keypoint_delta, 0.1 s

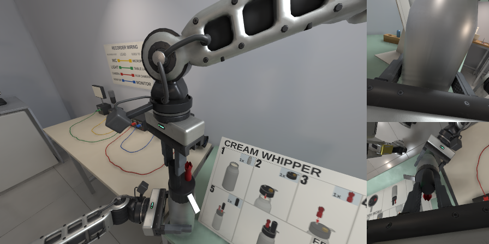R -21 210 195, -1 100 0, -72 0 70, 26. L 13 419 204, 100 -1 -3, -3 0 -100, 78. Base. Camera 499, 0 47 88, 100 0 0

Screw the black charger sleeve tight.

R500501500483500494520500505 L500500500500500510500500490 B500500500
